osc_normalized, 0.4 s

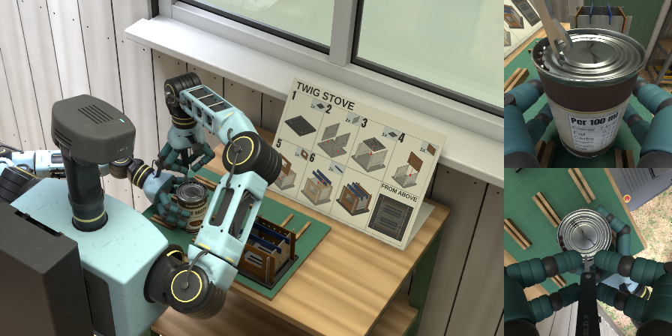R 420 54 175, -8 -7 -99, -84 55 3, 9, tips 19 -12 109, 19 13 109, -19 13 109, -19 -13 109. L 414 38 66, 7 -96 -26, -100 -7 0, 64, tips 19 40 131, 19 -40 131, -19 -41 131, -19 42 131. Base. Camera -690 -845 1415, 64 41 -65, 56 -83 2

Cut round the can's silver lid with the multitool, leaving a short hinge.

[0.010, 0.015, -0.036, -0.001, -0.007, 0.000, 0.83, 0.000, 0.000, 0.000, 0.000, 0.000, 0.000, 0.000, -0.005, -0.007, 0.000, 0.002, -0.007, 0.000, 0.000, 0.000, 0.000, 0.000, 0.000, 0.13, 0.000, 0.000, 0.000, 0.000, 0.000, 0.000, 0.000, 0.000, 0.000, 0.000, 0.000, 0.000, 0.000, 0.000, 0.000]
